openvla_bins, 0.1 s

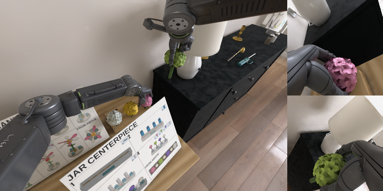R 109 -138 473, 0 65 76, 44 -68 59, 59, tips 13 4 104, 20 76 105, 6 76 105, -8 34 54, -18 33 49. L 9 26 725, 0 65 76, -65 57 -50, 81, tips 13 9 104, 20 -87 105, 5 -88 106, -8 -34 55, -18 -33 50. Base. Head -6 49. Camera 674, 0 -65 -76

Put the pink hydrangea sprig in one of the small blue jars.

128 128 128 128 128 128 177 128 128 128 128 128 128 128 128 128 128 128 128 128 128 128 128 128 128 128 128 128 203 128 125 128 128 131 128 128 131 128 128 128 128 128 128 128 128 128 128 128 128
